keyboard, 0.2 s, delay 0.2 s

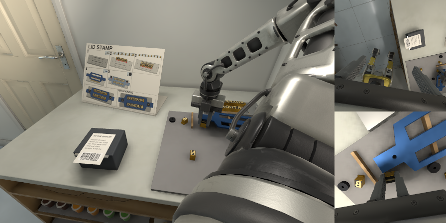R 148 379 465, 0 100 0, 91 0 -41, 21. L -271 4 155, 0 100 0, 58 0 82, 110. Base. Head -55 35. Camera 1280, 0 58 82, 100 0 0

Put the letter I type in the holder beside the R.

R> d18 r12 w9 e6 x9
